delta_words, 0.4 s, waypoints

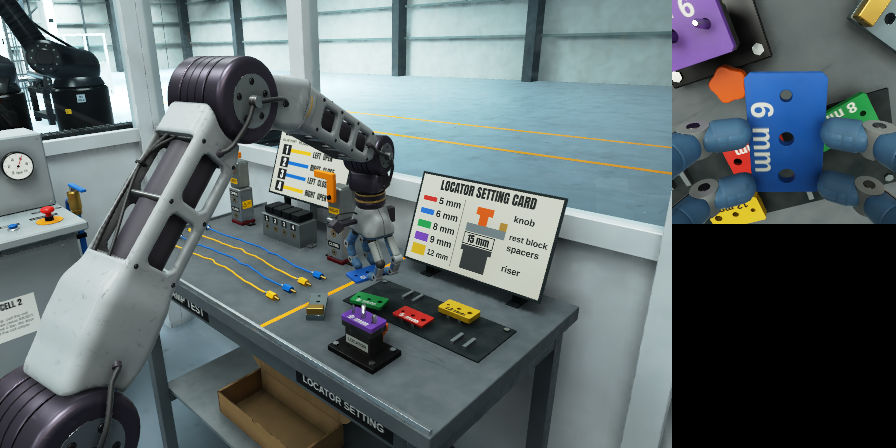R 64 464 975, 3 100 3, -47 -1 88, 39, tips 19 -26 132, 18 29 131, -18 28 131, -18 -26 131. Base. Camera 588, -1 34 94, 100 3 0

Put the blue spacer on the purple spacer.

R left 10 near 70 cw 43 tipleft 2 close 15t499513493i500480492m500480491r500515493 B500500500
